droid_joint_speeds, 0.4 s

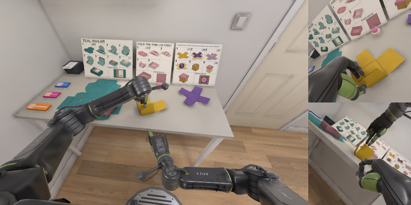R joints 34 25 -94 115 -37 -73 86, 379 40 782, 51 19 -84, 79 28 54, 0, tips 33 78 94, 29 109 121, 6 40 64, -10 37 59, -22 37 54. L joints 60 25 -62 101 29 -101 76, 535 111 902, -3 -1 -100, -94 -34 3, 23, tips 16 -28 124, 24 -66 126, 6 -66 125, -10 -40 66, -21 -39 60. Torso joints 402. Base. Head 6 46. Camera 103 9 1372, 69 7 -72, 10 -99 0

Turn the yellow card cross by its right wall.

[0.00, 0.00, 0.00, 0.00, 0.00, 0.00, 0.00, 1.00, 0.000, 0.000, 0.000, 0.000, 0.000, 0.000, 0.000, 0.000, 0.000, 0.000, 0.000, 0.000, 0.000, 0.000, 0.000, 0.00, -0.05, 0.05, -0.22, 0.10, 0.07, -0.07, 0.76, 0.000, 0.000, 0.000, 0.000, 0.000, 0.000, 0.000, 0.000, 0.000, 0.000, 0.000, 0.000, 0.000, 0.000, 0.000, 0.000, 0.000, 0.000, 0.000, 0.00, 0.00]
